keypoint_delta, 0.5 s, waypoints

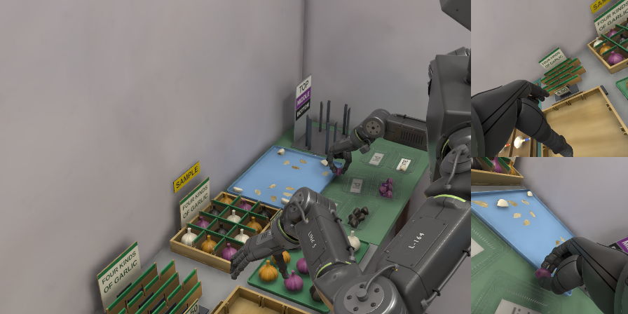R 284 982 1546, -2 100 1, -88 -2 47, 12, tips 12 25 104, 20 50 105, 6 50 105, -8 34 51, -18 34 46. L 30 835 933, 0 100 0, 98 0 -22, 81, tips 13 10 103, 18 -89 104, 3 -90 105, -11 -90 102, -24 -88 86. Base. Camera 1033, -1 52 86, 100 3 0

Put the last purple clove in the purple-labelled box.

R623506481494500506513501489t500505499i499498499m500498499r500500500l501500500 L501500500499500500499500500
